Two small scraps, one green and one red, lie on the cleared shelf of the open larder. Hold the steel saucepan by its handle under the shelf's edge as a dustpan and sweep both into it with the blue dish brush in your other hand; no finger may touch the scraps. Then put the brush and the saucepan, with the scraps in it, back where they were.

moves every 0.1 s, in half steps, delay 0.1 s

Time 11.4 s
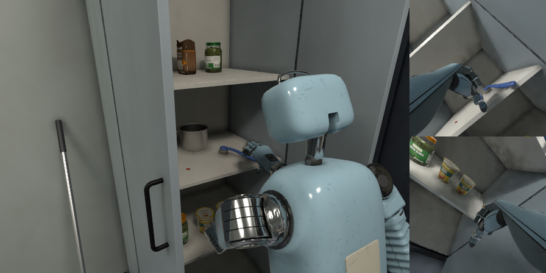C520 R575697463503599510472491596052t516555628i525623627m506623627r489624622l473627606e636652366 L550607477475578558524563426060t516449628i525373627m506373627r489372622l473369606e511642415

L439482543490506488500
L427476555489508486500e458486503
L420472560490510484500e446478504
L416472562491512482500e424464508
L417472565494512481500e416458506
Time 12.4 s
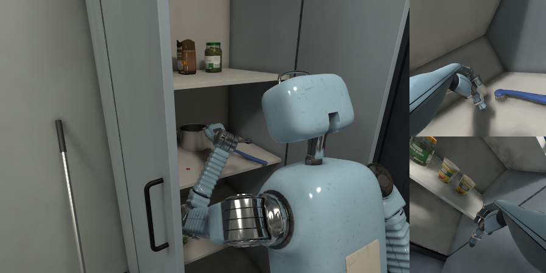C520 R575697463503599510472491596052t516555628i525623627m506623627r489624622l473627606e636652366 L513596507510588546522543412060t516449628i525373627m506373627r489372622l473369606e484630416

L414478561501512480500
L412478562502512483500
L410480561503512486500
L409484559503510486500
L408486556503506486500
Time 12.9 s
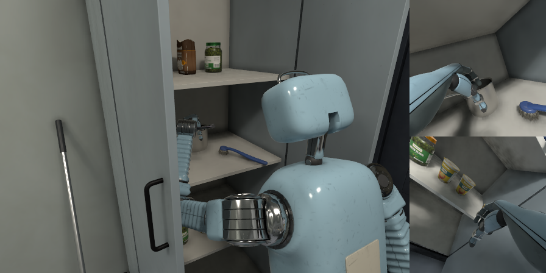C520 R575697463503599510472491596052t516555628i525623627m506623627r489624622l473627606e636652366 L490589524531585542516539409060t516449628i525373627m506373627r489372622l473369606e475619418

L407488553504504488500
L409490550505502491500
L414492545503498495500
L431496534502496496500
R500500500 L451498524
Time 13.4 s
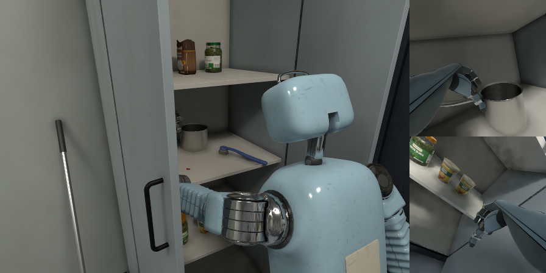C520 R575697463503599510472491596052t516555628i525623627m506623627r489624622l473627606e636652366 L466586538542580542516539409060t516449628i525373627m506373627r489372622l473369606e473601423

L473500513
hold
L500500500500498500500
L500502500
hold
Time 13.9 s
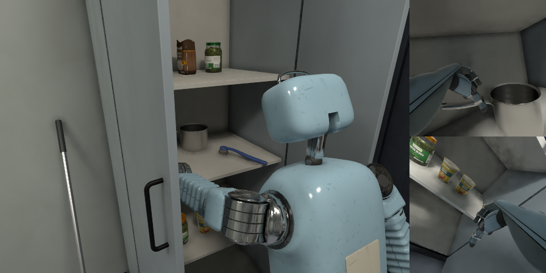C520 R575697463503599510472491596052t516555628i525623627m506623627r489624622l473627606e636652366 L460585541542580543517540410060t516449628i525373627m506373627r489372622l473369606e473594425

hold
Rt500497500i500496500m500492500r500496500l500503500
Rm500490499
Rm500490498
Rm499491498
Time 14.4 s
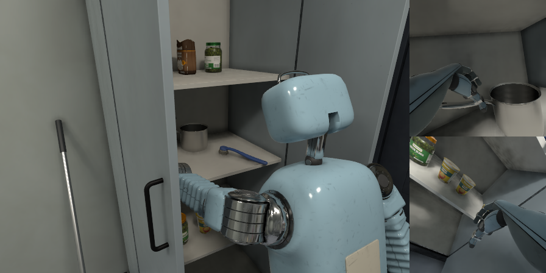C520 R575697463503599510472491596049t516552628i525620627m506615627r489621622l473629606e636652366 L460586541542580543518539410060t516449628i525373627m506373627r489372622l473369606e473594425

Rm499491498
Rm500491497
Rm500491497
Rm500491497
Rm500492496
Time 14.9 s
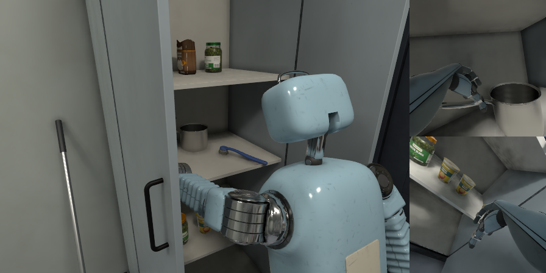C520 R575697463503599510472491596042t516552628i525619627m506601622r489620622l473630606e636652366 L460586541542580543518539410060t516449628i525373627m506373627r489372622l473369606e473594425

Rm500492496
Rm500492496
Rm500492496
Rm500493495 L500500500t500495500i500505500m500505500r500505500l500505500
Rm500493495 L497512505500504500500
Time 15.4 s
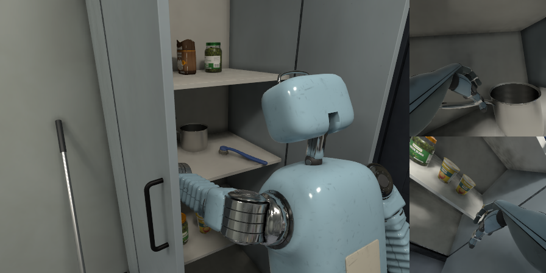C520 R575697463503599510472491596035t516552628i525619627m506588616r489620622l473630606e636652366 L460586541542580543518539410060t516449628i525373627m506373627r489372622l473370606e473594425

Rm499493495 L494522512501506498500t500495500i500505500m500505500r500505500l500505500
Rm500493495 L494528515t500496499i500505500m500505500r500505500l500505500
Rm500494495 L498530512t500496499i500505500m500505500r500505500l500505500
Rm500494494 L498532512t500496499i500505500m500505500r500505500l500505500
Rm500494494 L497530514t500495499i500505500m500505500r500505500l500505500
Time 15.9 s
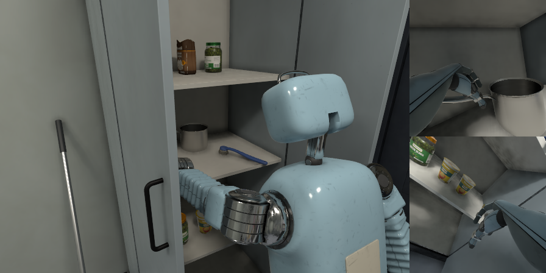C520 R575697463503599510472491596030t516552628i525619627m505577607r489620622l473630606e636652366 L459592544544579542515540410042t517440627i525382627m506382627r489381622l473379606e475591427

Rm500495494 L496526512t500495499i500505500m500505500r500505500l500505500
Rm500495494 L497522510t500495499i500505500m500505500r500505500l500505500
Rm500495494 L500514504t499495501i500505500m500505500r500505500l500505500e509460509
Rm500496495 Lt499501500i500505500m500505500r500505500l500500501e504478505
Li500505500m500505500r500505500l500499500
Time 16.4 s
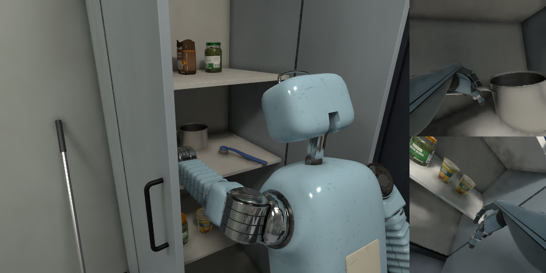C520 R575697463503599510472491596026t516552628i525619627m505569598r489620622l473630606e636652366 L458598547544579543515540410026t516432627i525390627m506389627r489389622l473386606e478583429

Rm500498498 L500502500500500500500i500505500m500505500r500505500
Li500505500m500505500r500505500
Li500505500m500505500r500505500
Li500505500m500505500r500505500
Li500499500m500505500r500505500
